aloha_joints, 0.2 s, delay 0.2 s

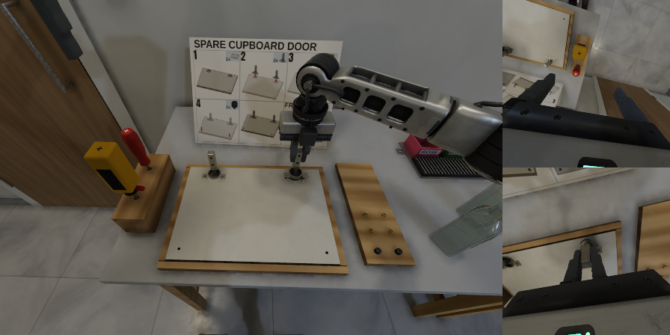R joints 72 28 -77 87 -105 93 57, 484 -118 929, -1 0 -100, -1 -100 0, 16. L joints 129 56 -99 96 -65 110 -137, 403 288 1215, 0 0 -100, 0 100 0, 110. Torso joints 452. Base. Head 0 50. Camera 117 0 1320, 64 0 -77, 0 -100 0
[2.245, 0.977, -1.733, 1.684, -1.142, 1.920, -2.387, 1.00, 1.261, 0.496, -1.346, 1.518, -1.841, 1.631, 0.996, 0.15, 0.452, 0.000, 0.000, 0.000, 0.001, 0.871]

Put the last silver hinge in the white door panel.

[2.246, 0.977, -1.733, 1.684, -1.142, 1.920, -2.387, 1.00, 1.242, 0.493, -1.356, 1.508, -1.858, 1.609, 0.991, 0.00, 0.452, 0.000, 0.000, 0.001, 0.001, 0.871]
